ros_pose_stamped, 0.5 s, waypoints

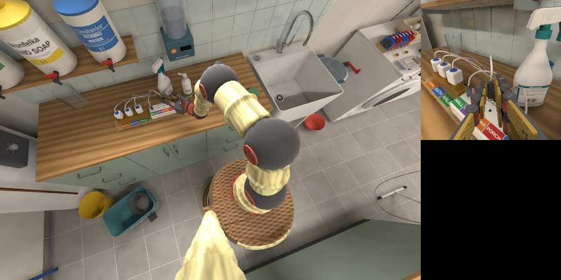R 667 340 143, 64 72 -27, 75 -66 3, 13. Camera 34 183 975, 35 -8 -93, -20 -98 0
pose: {position: {x: 0.6672, y: 0.3403, z: 0.1435}, orientation: {x: -0.723, y: -0.339, z: -0.554, w: 0.237}}
gripper: {position: 0.0125}

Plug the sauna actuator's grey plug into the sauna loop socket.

pose: {position: {x: 0.6735, y: 0.3513, z: 0.1075}, orientation: {x: -0.703, y: -0.287, z: -0.603, w: 0.246}}
gripper: {position: 0.0000}
